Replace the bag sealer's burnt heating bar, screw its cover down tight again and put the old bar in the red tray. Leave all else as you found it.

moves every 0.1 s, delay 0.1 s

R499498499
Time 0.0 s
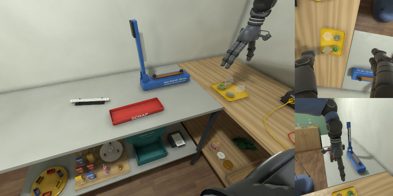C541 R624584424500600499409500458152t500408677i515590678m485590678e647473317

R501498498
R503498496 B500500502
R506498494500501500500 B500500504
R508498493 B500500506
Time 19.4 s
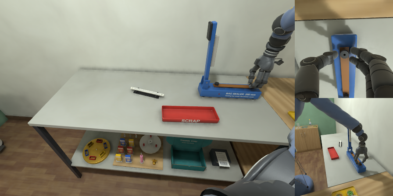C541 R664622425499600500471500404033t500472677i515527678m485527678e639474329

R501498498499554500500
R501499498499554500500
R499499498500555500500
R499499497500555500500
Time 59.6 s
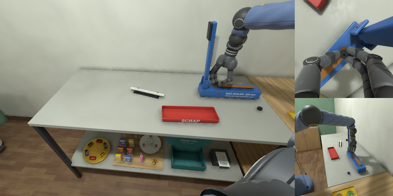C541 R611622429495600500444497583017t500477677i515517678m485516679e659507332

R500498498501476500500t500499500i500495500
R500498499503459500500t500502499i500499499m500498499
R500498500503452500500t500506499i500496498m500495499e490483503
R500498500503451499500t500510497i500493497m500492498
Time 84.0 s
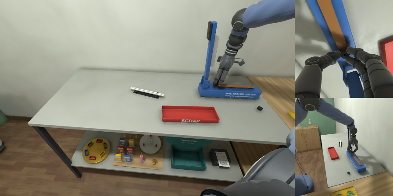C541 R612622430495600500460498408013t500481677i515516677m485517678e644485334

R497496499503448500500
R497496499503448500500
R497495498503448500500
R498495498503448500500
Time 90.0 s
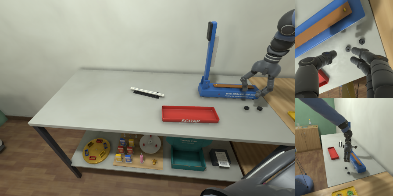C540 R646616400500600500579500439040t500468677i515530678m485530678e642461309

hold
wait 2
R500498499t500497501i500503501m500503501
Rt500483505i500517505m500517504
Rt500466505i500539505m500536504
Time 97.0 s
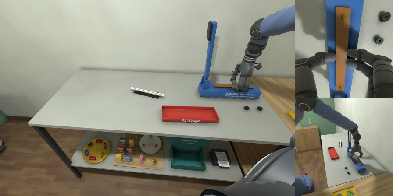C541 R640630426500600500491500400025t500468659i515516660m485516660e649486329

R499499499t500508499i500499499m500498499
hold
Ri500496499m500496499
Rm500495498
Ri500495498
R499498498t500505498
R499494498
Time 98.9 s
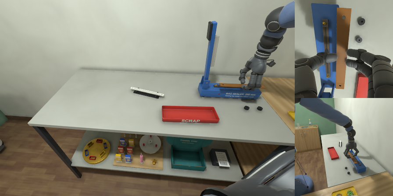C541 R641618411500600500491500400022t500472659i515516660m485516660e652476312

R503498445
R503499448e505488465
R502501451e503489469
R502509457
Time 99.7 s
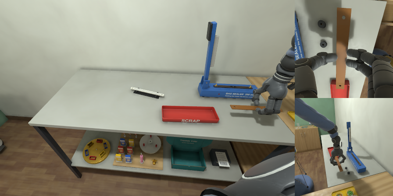C540 R643628373500600500492500400022t500472659i515516660m485516660e659470288

R499537498
R499527499
R500517499
R500510498
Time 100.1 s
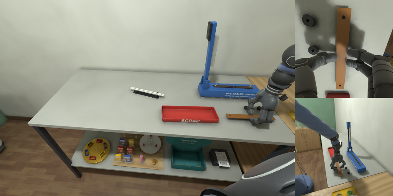C540 R643643372500600499492499400022t500472659i515516660m485516660e663480294

R500508498t500506497i500496498m500496498
R499505499501500500500t500502499i500499499m500499499
Rt500499500i500501500m500501500
Rt500497500i500502500m500502500
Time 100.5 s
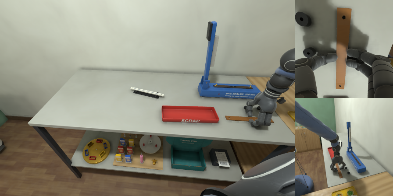C540 R643646372500600500492500400022t500472659i515516660m485516660e665483296

Rt500496500i500504500m500504500
Rt500495500i500505500m500505500
Rt500492500i500514500m500514500
Rt500497500i500512500m500512500
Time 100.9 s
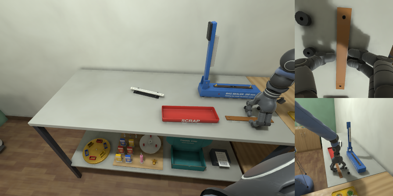C540 R643646372500600500492500400031t500467659i515521660m485521660e665483295

R500494499t500500499
R500486499t500503500
R499474499t500505500i500495500m500495500
R499462499t500498502i500499500m500499500
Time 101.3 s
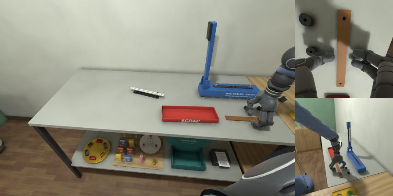C540 R643643372500600500492500400042t500466658i515531660m485531660e664481294

R499456499t500502499i500495499m500495499
R500456502t500501500i500499500m500499500
R499461510t500505498i500497499m500498499
R499470520t500503500i500498500m500498500
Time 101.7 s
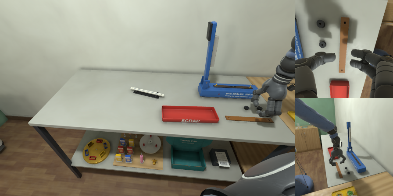C540 R643625374500600500492500400036t500468659i515527660m485527660e660471287

R498480530t500501500i500499500m500499500
R497490538t500503499i500497499m500497499
R497497544t500501500i500499500m500500501
R496500548t500503499i500498499m500498499e495516543
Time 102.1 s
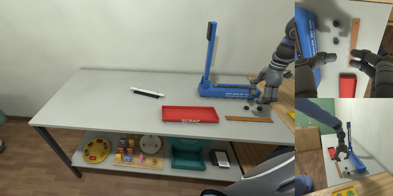C540 R642618388500600500492500400031t500471658i515525659m485525659e657470293

R496501550t500500501i500500501m500500501
R496501550t500501501i500501501
R496500548
R497500546
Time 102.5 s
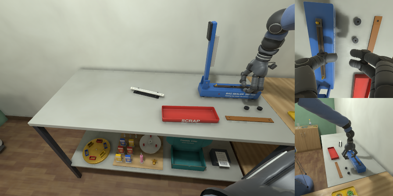C541 R641619407500600499492499400030t500472658i515525660m485525660e653476311

R497500539
R498499527
R499498516
R499498506
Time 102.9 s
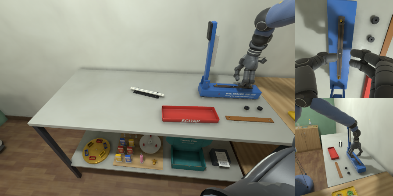C541 R640620423500600499492499400030t500473659i515525660m485525660e649480324

hold
hold
R499505499
R499512499
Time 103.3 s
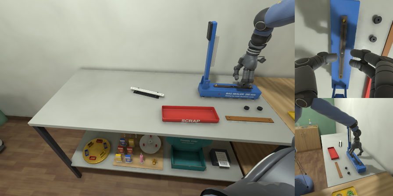C541 R640620426500600500492500400030t500473659i515525660m485525660e648481325

R500516499500501500500
R500515499
R499512498
R499509498t500504500i500496500m500495500
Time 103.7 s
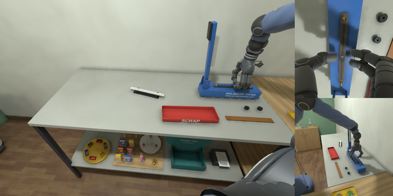C541 R640627426500600500491500400030t500473659i515525660m485525660e649485327

R499504498t500505500i500495500
R500501499t500505500i500495500m500495500
R500499499t500504500i500495500m500495500
R499499499i500495500m500495500
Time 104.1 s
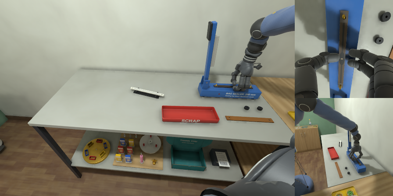C541 R640630426500600500491500400020t500478659i515521660m485520660e650487328

R499499498t500498500i500495500m500495500
R499500498i500495500m500495500
Ri500495500m500495500
Ri500495500m500495500
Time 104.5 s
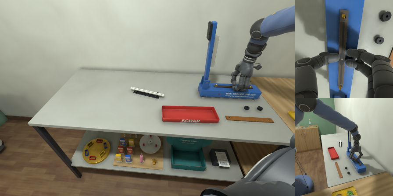C541 R640630426500600500491500400016t500477659i515515660m485515660e650487328

Ri500495500m500495500
Ri500495500m500495500
Rt500503499i500499499m500499499
R500498499t500506498i500499498m500498498
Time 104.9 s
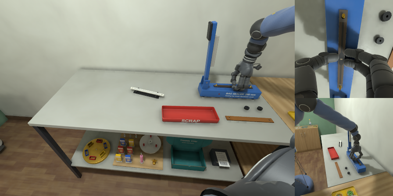C541 R640630426500600500491500400011t500476659i515510660m485510661e650487329

Rm500499498
Rt500506499i500497499m500497499
Rt500506498m500496498
Ri500495498m500495498
Rt500506497m500494497
R500498498
R500494498
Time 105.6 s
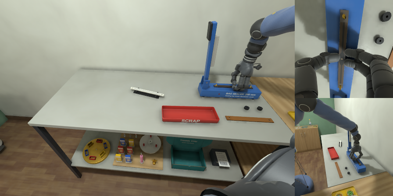C541 R640630426500600500491500400010t500478659i515511660m485511661e650487329

R499489499t500508497i500494497m500493497
R499486499
R499485498
R499485498
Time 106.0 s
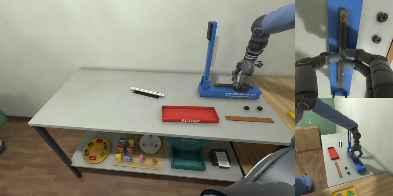C541 R640626426500600500491500400010t500478660i515511660m485511661e650485327

R499483499
R498481497
R495481494
R490486488
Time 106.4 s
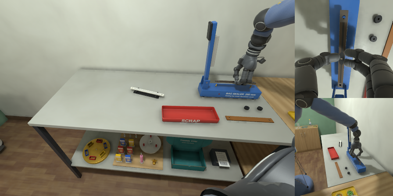C541 R640620425500600500491500400010t500478660i515510660m485510661e649481325

R484493481
R476497473
R470498467t500508495e505494486
R466498463
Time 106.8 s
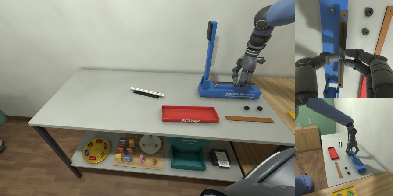C541 R632618416500600500491500400010t500478660i515510660m485510661e650478319

R464498462
R462498464
R459499467499499500500
R456499470
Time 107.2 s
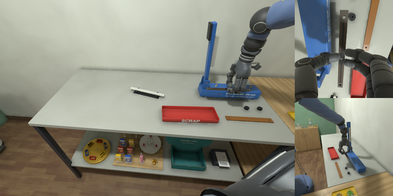C540 R618617403500600501491501400010t500478660i515511660m485510661e652475312

R454499474500499501500
R452498479500498501500e495500509
R451498482e490498515
R450499484499498501500e488499518
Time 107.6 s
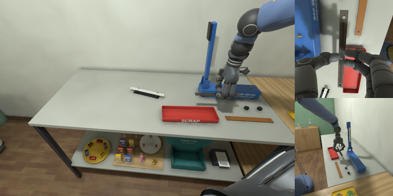C540 R599618392501600501493501400010t500478660i515511660m485510661e651473313

R450499485499498501500
R453499487500498501500
R458502488500498501500
R464509488t500509494i500495498m500494497
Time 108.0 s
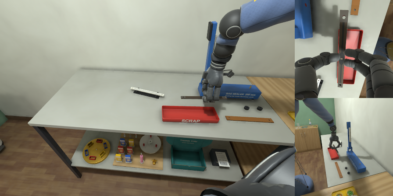C541 R576618385501600501496501400010t500478660i515511660m485510661e644471321

R471517489
R481518493500499501500
R489515495
R495508496
